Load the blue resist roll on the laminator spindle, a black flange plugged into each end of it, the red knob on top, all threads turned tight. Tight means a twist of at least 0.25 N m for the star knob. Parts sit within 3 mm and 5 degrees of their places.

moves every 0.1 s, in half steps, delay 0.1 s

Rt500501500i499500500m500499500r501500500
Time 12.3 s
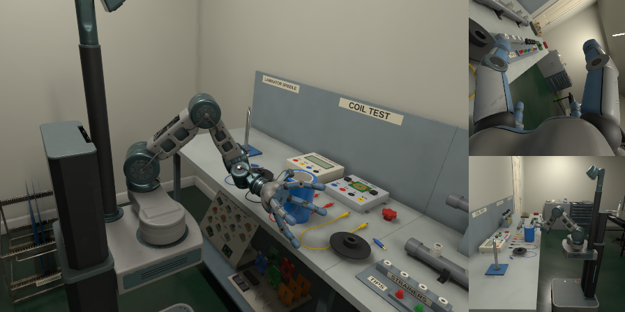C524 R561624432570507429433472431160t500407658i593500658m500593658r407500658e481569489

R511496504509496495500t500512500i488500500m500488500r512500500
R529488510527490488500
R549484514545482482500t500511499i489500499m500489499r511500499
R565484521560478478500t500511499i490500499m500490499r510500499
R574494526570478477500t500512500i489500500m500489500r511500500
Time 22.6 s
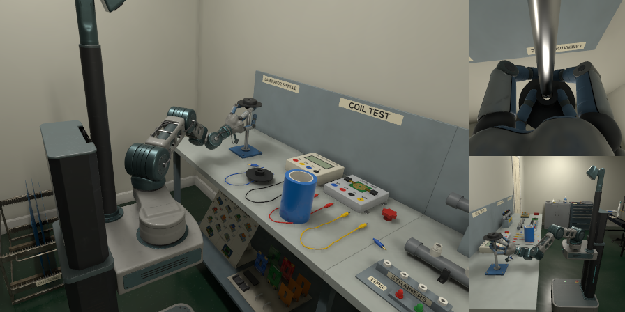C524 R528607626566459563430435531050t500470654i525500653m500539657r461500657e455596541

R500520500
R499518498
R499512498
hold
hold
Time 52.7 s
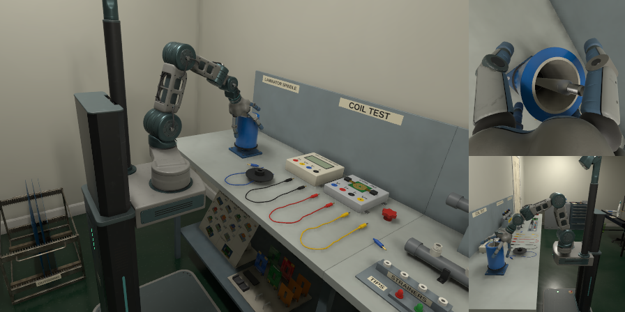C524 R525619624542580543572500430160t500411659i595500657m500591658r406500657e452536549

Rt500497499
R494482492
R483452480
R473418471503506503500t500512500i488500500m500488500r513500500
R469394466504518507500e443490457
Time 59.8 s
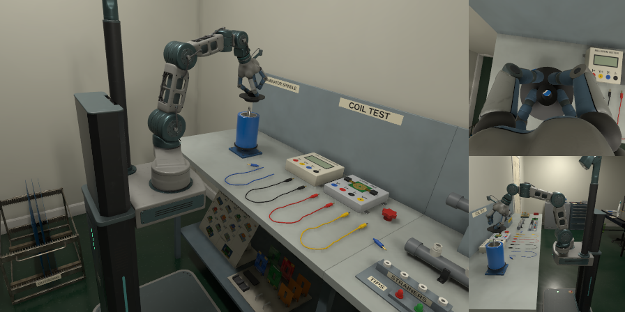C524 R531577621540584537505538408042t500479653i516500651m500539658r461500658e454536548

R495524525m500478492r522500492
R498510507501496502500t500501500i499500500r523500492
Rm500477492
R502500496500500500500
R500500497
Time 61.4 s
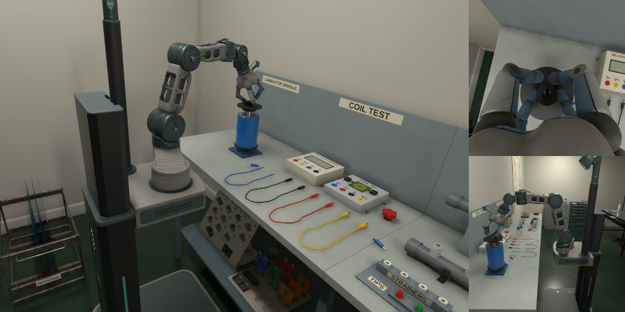C524 R530591628537585539511538408041t500479653i516500651m500540658r461500658e456537551

R499538498i502500500r521500493
R497546500
R498548501i500500499m500479493r522500492
R498546501t500501500i499500500m500478493
R498540501r523500492
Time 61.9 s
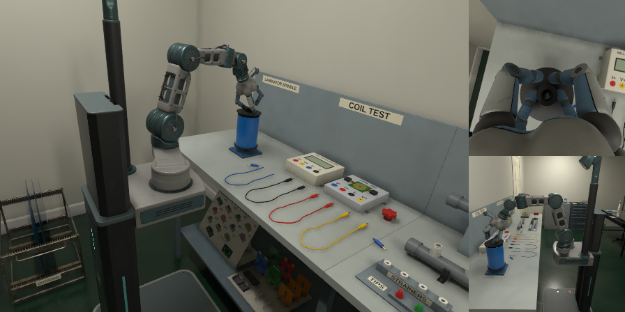C524 R530599628537584539511538408042t500478653i518500651m500539657r462500658e456537552

Ri499500500
Rm500478493
hold
hold
R500510503t500499500i501500500m500479493r522500493
R500498503t500493502i508500503m500486496r514500496
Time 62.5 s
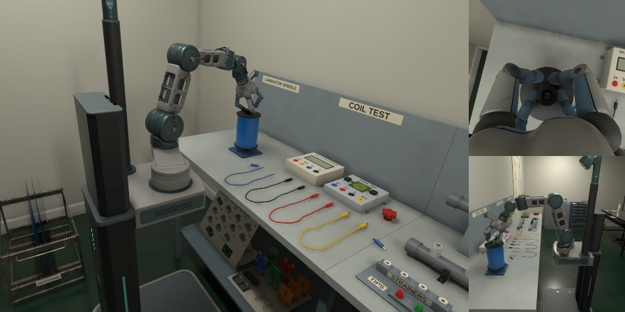C524 R530601628537584539511538408041t500479653i517500651m500539657r462500657e456537552

R500496503t500483504i520500506m500498499r502500499
Rt500479504i526500506m500504500r495500500
R500496500t500484502m500505500r494500500
Rm500504500r494500500
Rr497500500
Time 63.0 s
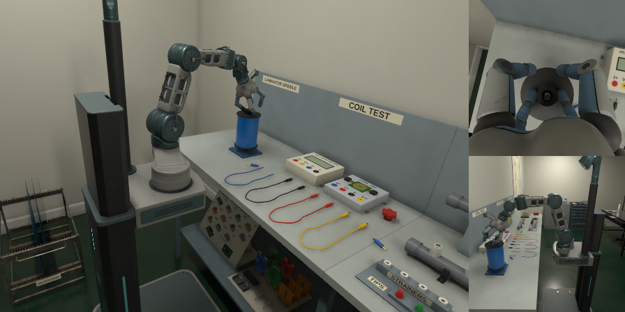C524 R530600629537585538511537408066t500458657i540500657m500544658r457500658e456537552

R496484495m500501500r499500500
R492454488m500499500
R506442466500504500500t500491500i509500500m500508500r492500500
R535458436500508500500
R567488415501510502500
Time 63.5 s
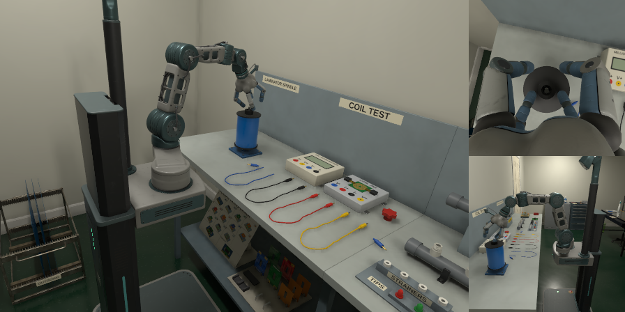C524 R529593625537585538510537408074t500453657i546500657m500547658r453500658e454536549

R583512406501512502500m500503500
R590526403500514500500e528502490
R590528403500516500500
R590528403500516500500
R595530401500514500500
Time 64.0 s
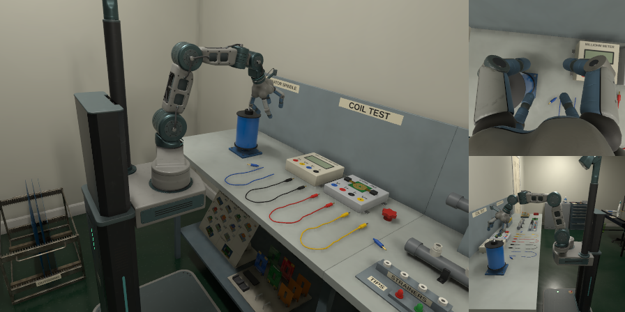C524 R550595601541585534499538408087t500447657i553500657m500553658r447500658e460536545

R592530401500514500500
R589528401499514498500
R590528403499516498500
R593528403502516499500
R590528403502514499500
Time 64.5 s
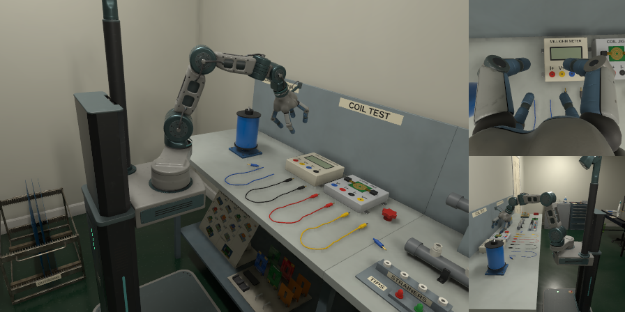C524 R575602575545585528487538408087t500447657i553500657m500553658r447500658e476537541

R589528401500514500500e575522474
R590528403500514500500e578528471
R590528403500516497500e578530468
R590528403500516497500
R592530404500516497500
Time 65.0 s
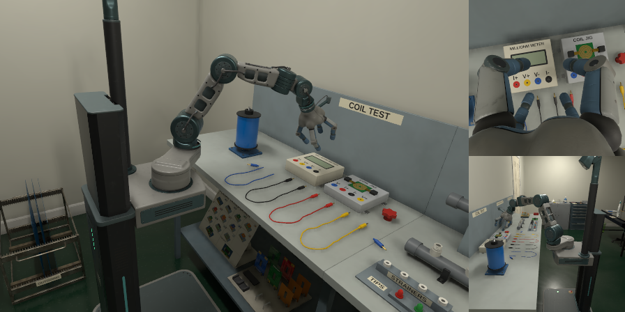C524 R599610549549584522475538411087t500447657i553500657m500553658r447500658e497543534

R592534404502516499500
R589536404500518500500
R587538405499520498500
R589542407500522497500
R587544408500524497500e579556457
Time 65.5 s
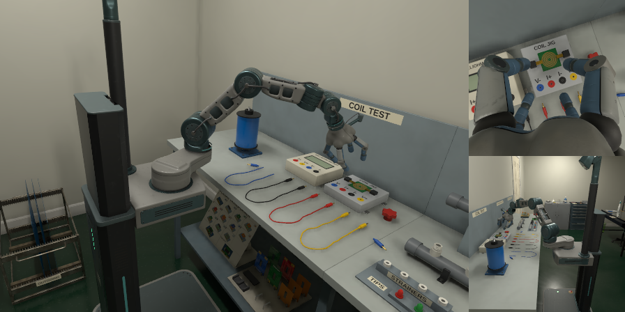C524 R623619523552584514461538416087t500447657i553500657m500553658r447500658e519552522

R587546408500524497500
R587548411499524498500
R587550411499526498500
R578546418500526497500
R564536436500522497500
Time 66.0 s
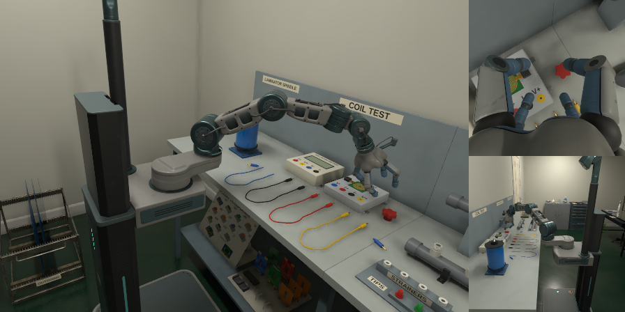C524 R646632498554584502443538427087t500447657i553500657m500553658r447500658e541568509

R543524458500514497500
R521514482
R506506498499502498500
hold
hold
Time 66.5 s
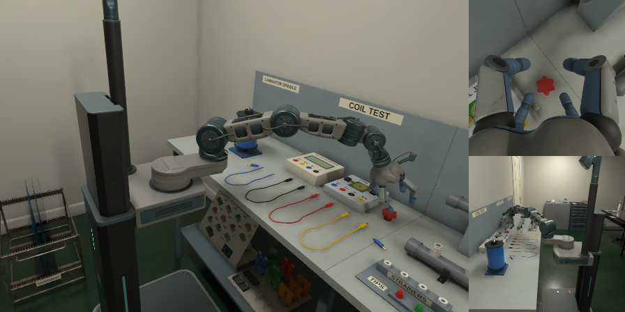C524 R656638487554584497436539434087t500447657i553500657m500553658r447500658e550577503

hold
hold
hold
hold
R511522501
R524544501
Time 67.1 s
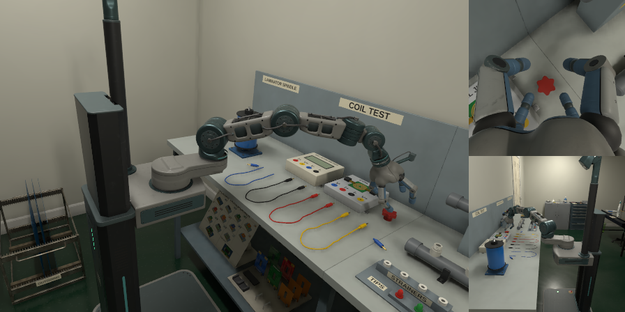C524 R656638488554584496436539433087t500447657i553500657m500553658r447500658e550577503

R530552498
R524544498t500505500i495500500m500495500r505500500
R510526502
R498514501t500510500i490500500m500490500r510500500
R491506502t500512500i488500500m500488500r512500500e494504508
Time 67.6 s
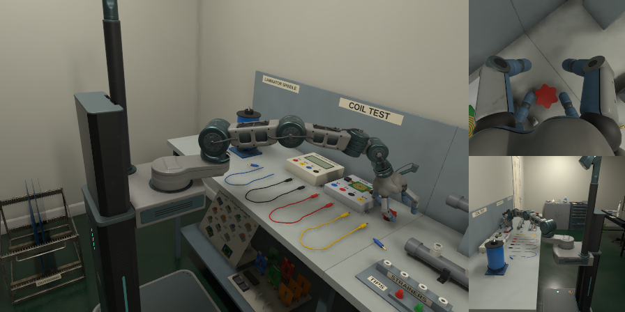C524 R661649488554584496436538434081t500450657i550500657m500550658r450500658e555586501

R490504501t500512500i488500500m500488500r512500500e491498508
R493504501t500511500i488500500m500501499r499500499e494498505
Rt500499499i499500499m500495498r505500498
Rt500500498i496500497m500488496r512500496
Rt500504497i490500495m500480495r520500495
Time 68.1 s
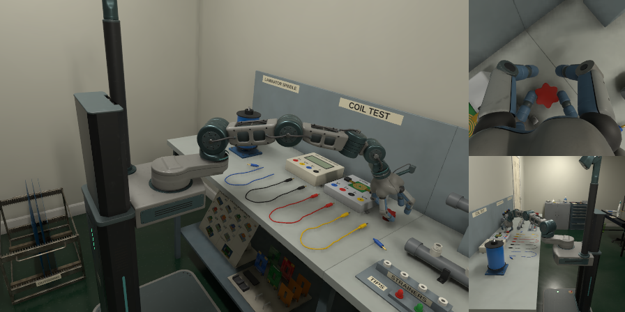C524 R660649488555584496436539433061t500465657i535500657m500545658r455500658e554586502

Rt500509497i486500494m500477493r523500493
Ri489500496
Rt500503499i495500498
Ri499500500m500478494
R500494500
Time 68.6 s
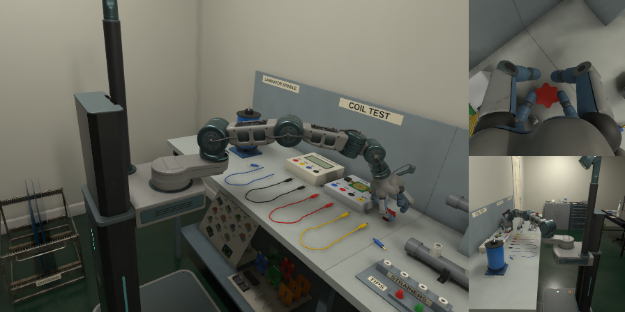C524 R660650488554584496436538433053t500472653i522500651m500544657r457500657e554586502

R498468501
R495440507
R477428525500496500500
R458432546500494500500
R439444564500492500500
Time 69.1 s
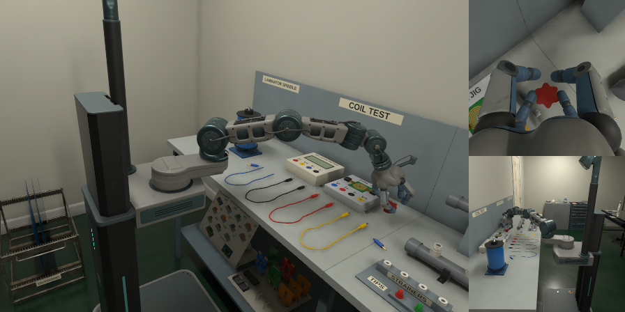C524 R658640490554584497437539433053t500472653i523500651m500544657r457500657e551579504

R430458575500490500500
R427466578501490502500
R427466578500490503500e430452554
R427466578498492501500e429458555
R425468579498492501500
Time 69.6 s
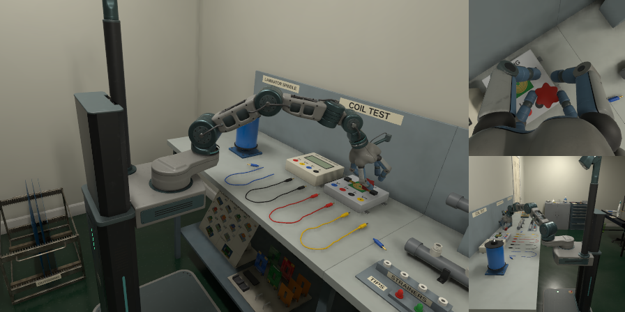C524 R640628509555583502443539428053t500472653i523500651m500544657r457500657e534563518

R425468579500490503500
R427466578501490502500
R427466578501490502500
R427466580498490501500
R428468579498490501500
